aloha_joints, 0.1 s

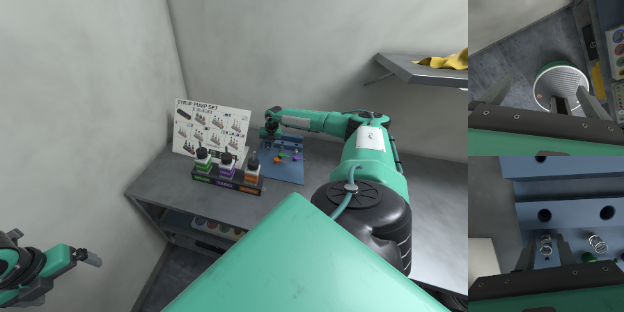R joints 58 77 -74 79 -94 74 50, 526 -645 31, 1 0 -100, -74 -67 0, 35. L joints 53 53 -59 129 73 -103 68, 436 231 119, 0 0 -100, 0 -100 0, 110. Torso joints 676. Base. Head -40 44. Camera 118 -54 630, 55 -46 -70, -64 -77 0
[0.930, 0.929, -1.036, 2.248, 1.276, -1.795, 1.184, 1.00, 1.018, 1.344, -1.289, 1.384, -1.643, 1.287, 0.867, 0.32, 0.676, 0.000, 0.000, 0.000, -0.690, 0.771]

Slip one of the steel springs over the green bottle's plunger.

[0.930, 0.929, -1.036, 2.248, 1.276, -1.795, 1.184, 1.00, 1.018, 1.345, -1.288, 1.385, -1.642, 1.289, 0.868, 0.14, 0.676, 0.000, 0.000, 0.000, -0.690, 0.771]
